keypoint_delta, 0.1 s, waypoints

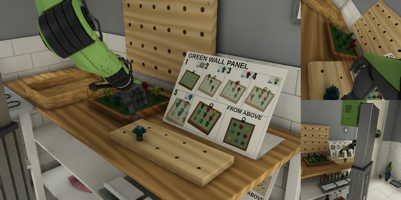R -64 416 977, 28 96 8, 8 -11 99, 73, tips 15 3 125, 21 91 125, 4 91 125, -12 91 121. Base. Camera 549, -1 36 93, 100 4 0

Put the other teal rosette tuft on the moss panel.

R507515480502499505497501496t499500500i500499500m500499500r500500500 B500500500
